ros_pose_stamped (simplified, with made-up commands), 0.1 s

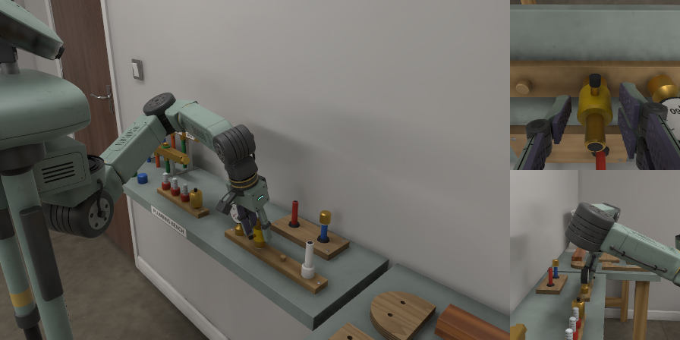R 546 -244 66, 31 -1 -95, 6 100 1, 46. Camera -35 -783 542, 67 64 -37, 69 -72 1
pose: {position: {x: 0.5457, y: -0.2440, z: 0.0662}, orientation: {x: 0.031, y: 0.987, z: -0.001, w: 0.155}}
gripper: {position: 0.0463}

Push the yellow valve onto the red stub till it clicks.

pose: {position: {x: 0.5498, y: -0.2443, z: 0.0546}, orientation: {x: 0.031, y: 0.987, z: -0.003, w: 0.156}}
